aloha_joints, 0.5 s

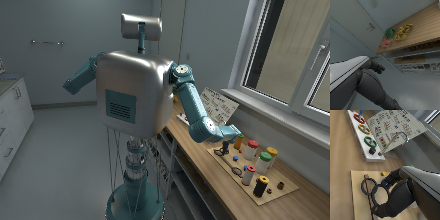R joints -52 31 41 103 73 -40 -34, 174 -541 71, -1 0 -100, 100 -7 -1, 53, tips 15 12 124, 24 79 125, 7 80 125. L joints -22 47 46 125 62 -83 1, 329 482 281, 0 0 -100, -100 0 0, 96, tips 15 12 123, 21 -106 124, 4 -106 125. Torso joints 428. Base. Camera -800 -471 741, 85 31 -43, 38 -92 8
[-0.382, 0.824, 0.800, 2.173, 1.076, -1.453, 0.014, 1.00, 0.015, 0.012, 0.123, 0.021, -0.106, 0.124, 0.004, -0.106, 0.125, -0.900, 0.535, 0.714, 1.805, 1.269, -0.705, -0.597, 0.55, 0.015, 0.012, 0.124, 0.024, 0.079, 0.125, 0.007, 0.080, 0.125, 0.428, 0.000, 0.000, 0.000]

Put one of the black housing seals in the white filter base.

[-0.381, 0.824, 0.800, 2.173, 1.076, -1.453, 0.015, 1.00, 0.015, 0.012, 0.123, 0.021, -0.106, 0.124, 0.004, -0.106, 0.125, -0.760, 0.591, 0.648, 2.121, 0.889, -0.938, -0.085, 0.40, 0.015, 0.020, 0.124, 0.024, 0.076, 0.125, 0.007, 0.076, 0.124, 0.428, 0.000, 0.000, 0.000]
